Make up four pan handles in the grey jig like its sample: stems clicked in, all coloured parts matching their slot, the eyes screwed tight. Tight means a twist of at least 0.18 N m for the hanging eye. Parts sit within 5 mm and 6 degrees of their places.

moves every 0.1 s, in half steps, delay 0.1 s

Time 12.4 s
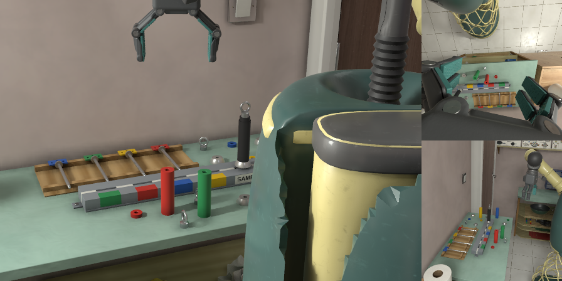C523 R485574519499600500400499495112e598528561

hold
B498500505
B495500518
B490500535
R497500497 B485499549
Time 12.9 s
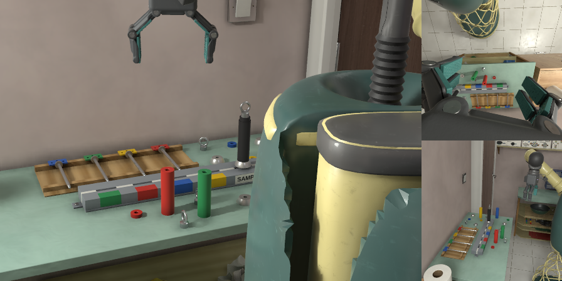C523 R480574510499600500401499488112e592528561

R497500495 B482499560
B481499564
B481499564
R500500500 B482499558
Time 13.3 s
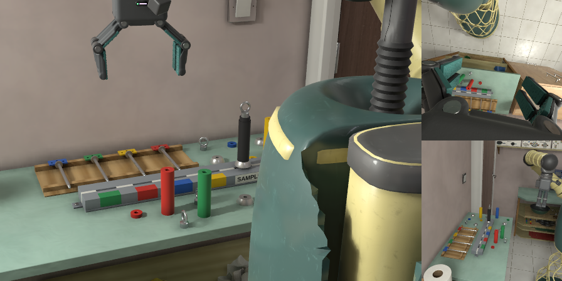C523 R469574485499600500405500469112e569528556

B485499548
B490500533
B495500516
R502500507
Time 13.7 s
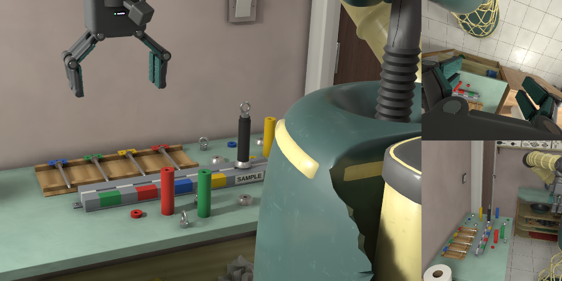C523 R465574473500600500408500461112e557528552

hold
hold
hold
R498500501
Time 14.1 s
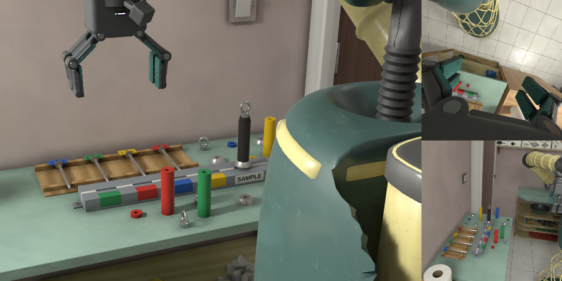C523 R466574474499600500408499461112e557528552

R493506509
R481516524501504504500
R463528544502506507500e506504508
R448540567504508509500e508504508
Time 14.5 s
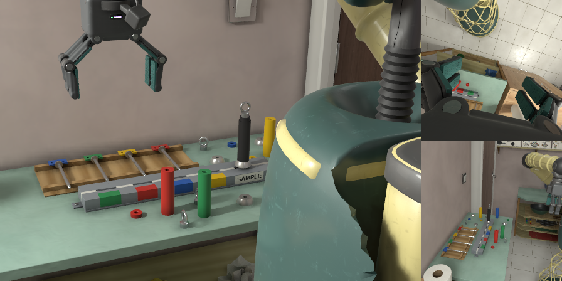C523 R461578479497600501407497463112e558529554

R438552589507510512500e511510513
R432564612510512515500e512516518
R429574636512512516500e515518523
R431584659516512517500e516520525
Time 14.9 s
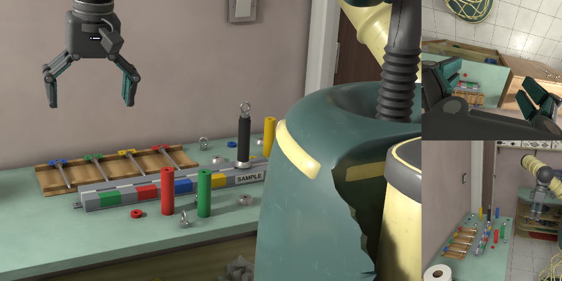C523 R447591503488599508405491471112e560533557

R438592680520510518500e520522526
R451596694524508517500e522524527
R469598705529506514500e524524527
R486598710530502512500e526522526
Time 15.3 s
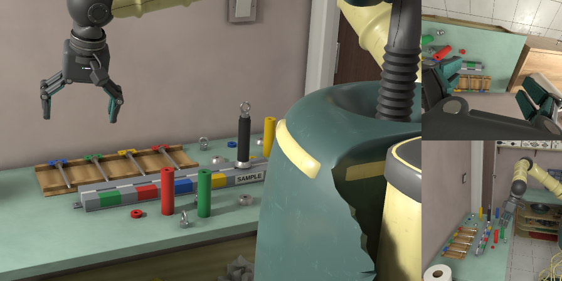C523 R436612545479595524404485475112e563539563

R503596708531500508500e527522524
R520590700532498505500e525522523
R531584689532496503500e525522523
R540576671531494500500e521520520
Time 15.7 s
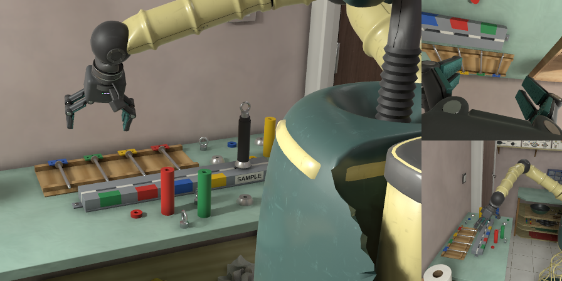C523 R441635593475585546406489469112e569544569

R546568650528492497500e520516516
R548556627522492496500e517514513
R543546601518494495500e514512510
R537536577516494494500e510510509
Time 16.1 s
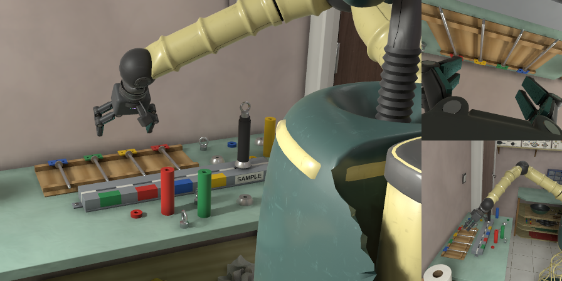C523 R450645617475579556407496463112e573548572

R526524551511496497500e507504506
R513510527507498498500
R506502508
hold
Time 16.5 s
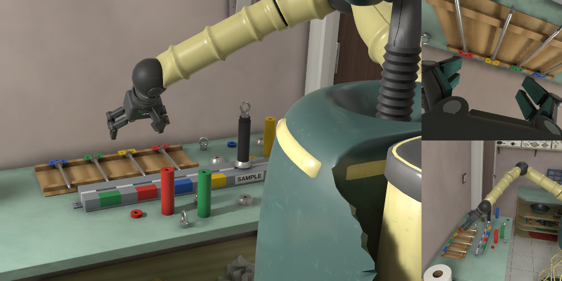C523 R453649624475577559408500461112e573549573

hold
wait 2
R496500499
R497498497
hold
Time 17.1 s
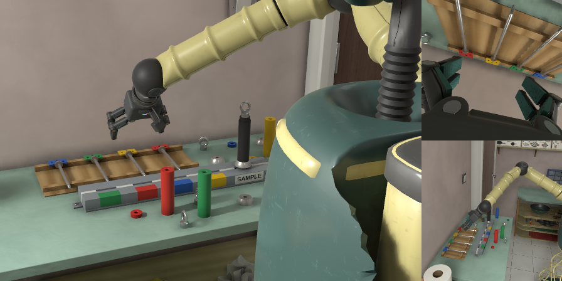C523 R453649624475577559408500461112e573549573

R499498498
hold
hold
R500530500499500502460
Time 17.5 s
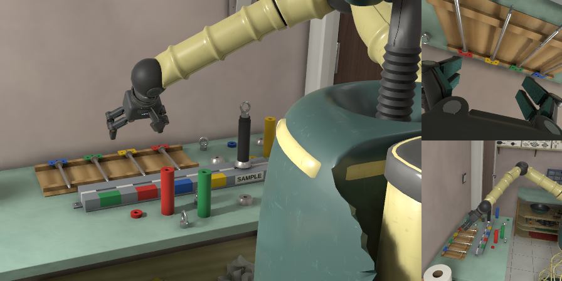C523 R453648624475577559408500461112e573549573

R502558501499500502460
R503568503500500500460
R502556501500500500460
R501530498500498500465
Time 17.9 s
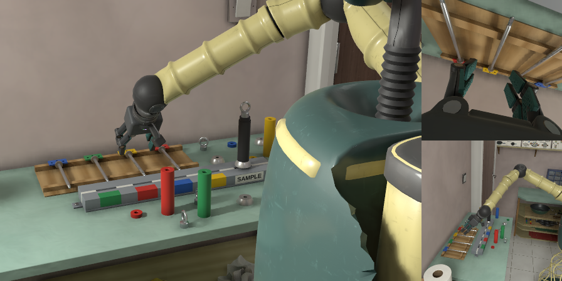C523 R453661624475577559408500461057e570555575

hold
hold
hold
R498518501
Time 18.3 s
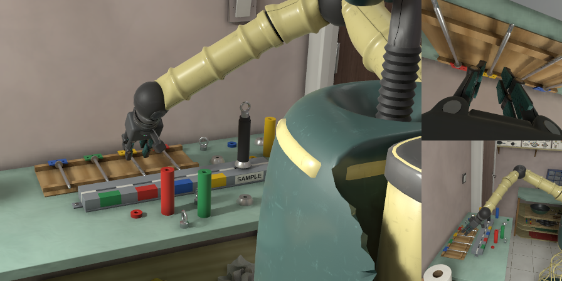C523 R453662624475577559408500461034e570556575

R495534505
R497542503
R499534502502500501500
R501518498
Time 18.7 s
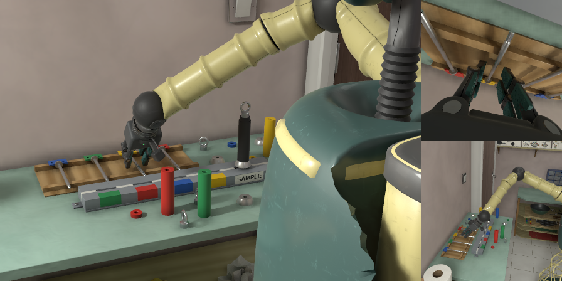C523 R453671625475576559408500461034e568560576

hold
hold
hold
R498502499500498500466
hold
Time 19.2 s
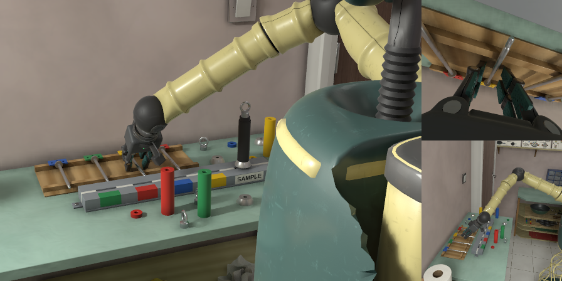C523 R453671625474576559408500460026e568561576

hold
hold
R502500501
hold
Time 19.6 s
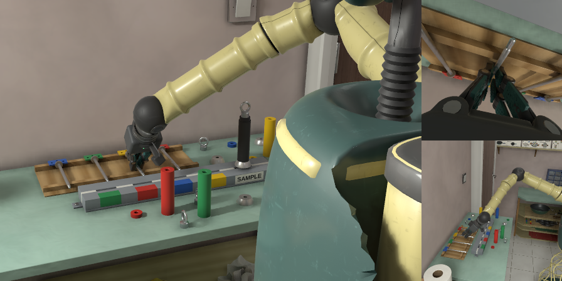C523 R453671625474576559408500460006e568561576

R504484499499506504500e513498504
R512456495495516511500
R528440489491534526500
R547444482485554546500
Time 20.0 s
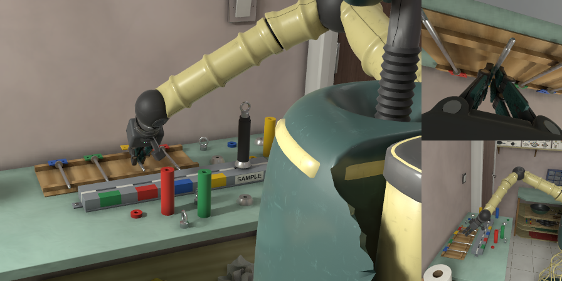C523 R457662623474575560404484479006e574558577

R554454477482566557500
R558460477479572561500e589508522
R561464475477574562500e589520524
R563464476478574565500e591526523
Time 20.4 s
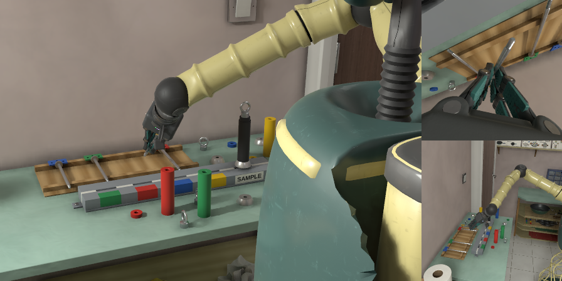C523 R469654618473573562419447527006e592558581

R565462476478576566500
R565464476477574568500
R565464474477574570500
R565466474476576572500e588552514
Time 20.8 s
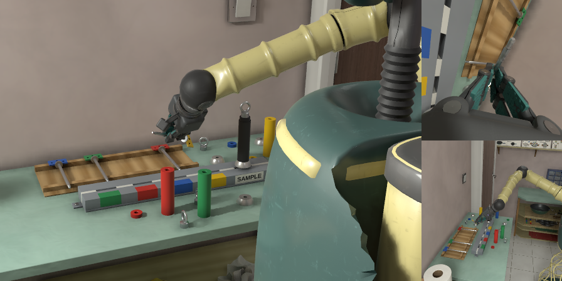C523 R485644612471570566491430571006e613565585

R565466474475576574500e586558511
R563470476475576574500e581558508
R561472475473574576500
R553484479475572576500
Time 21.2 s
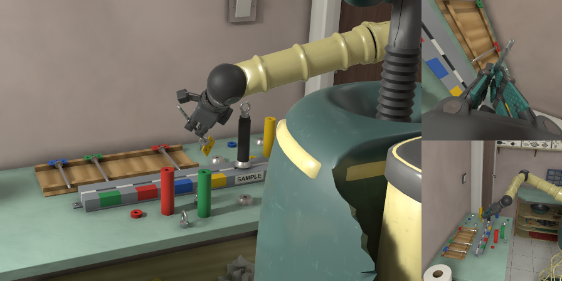C523 R497638607470567568557456569006e631578586

R546498484476570572500
R528526489480554557500
R509548496487536538500e506568508
R498540499495518519500
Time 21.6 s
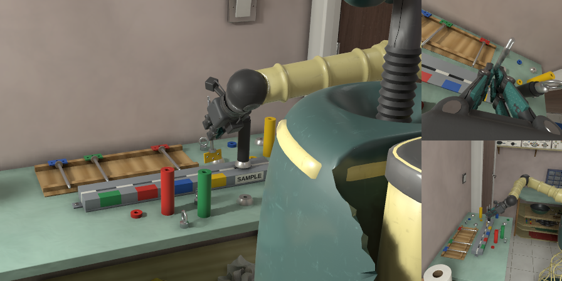C523 R503643604470565570591498541007e638592587

hold
hold
R501498498500500500500
R500502500
